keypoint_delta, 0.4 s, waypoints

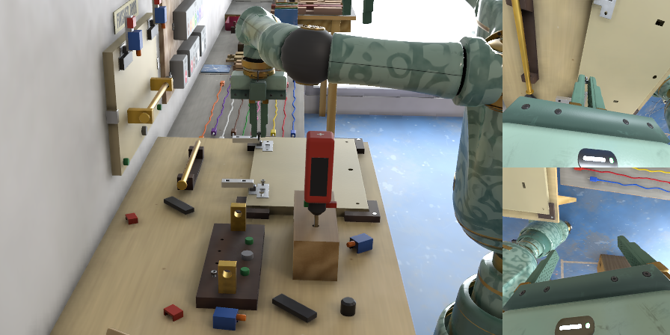R 256 312 1735, 0 100 -1, -28 1 96, 110. L 17 489 1387, 1 100 -1, 100 -1 -7, 8. Base. Camera 593, 0 38 92, 100 0 0

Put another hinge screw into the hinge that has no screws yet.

R500500500500500500500500500 L517532594491501502506501501 B500500500
